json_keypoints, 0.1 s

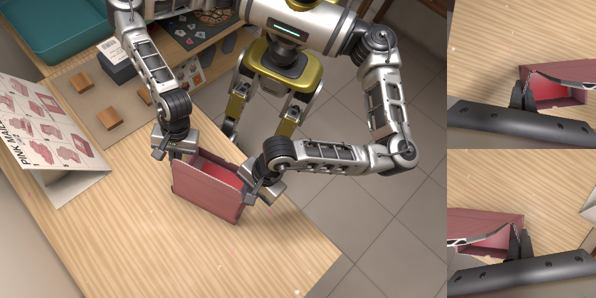R 523 -110 162, 24 7 -97, 33 -94 2, 2. L 518 108 161, 25 -6 -97, -31 -95 -1, 2. Base. Camera 769 105 920, -41 -14 -90, -46 89 7
{"right": {"points": [493.6, -118.4, 278.4, 519.1, -99.8, 162.1, 526.5, -120.9, 162.5]}, "left": {"points": [488.7, 115.3, 276.9, 515.1, 96.9, 160.7, 521.9, 118.2, 161.0]}, "base": [0.0, 0.0, 0.000]}

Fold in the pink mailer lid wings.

{"right": {"points": [490.3, -109.0, 277.1, 519.5, -93.6, 161.1, 523.4, -116.4, 161.4]}, "left": {"points": [487.9, 105.0, 277.1, 516.0, 89.7, 160.9, 519.3, 112.6, 160.9]}, "base": [0.0, -0.1, 0.000]}
